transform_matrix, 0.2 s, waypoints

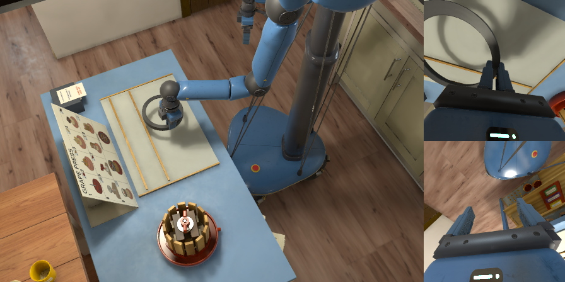R 176 -215 909, 0 0 -100, 0 100 0, 94. L 466 276 878, 9 1 -100, -59 80 -4, 13. Base. Camera 207 1213 2355, 5 -51 -86, -100 -7 -2
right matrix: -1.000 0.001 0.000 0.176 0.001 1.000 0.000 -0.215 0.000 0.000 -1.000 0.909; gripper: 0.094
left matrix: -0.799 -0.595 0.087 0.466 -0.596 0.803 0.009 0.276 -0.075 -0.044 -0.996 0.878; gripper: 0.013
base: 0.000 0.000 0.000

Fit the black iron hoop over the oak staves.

left matrix: -0.750 -0.650 0.117 0.445 -0.650 0.758 0.045 0.332 -0.118 -0.042 -0.992 0.906; gripper: 0.008
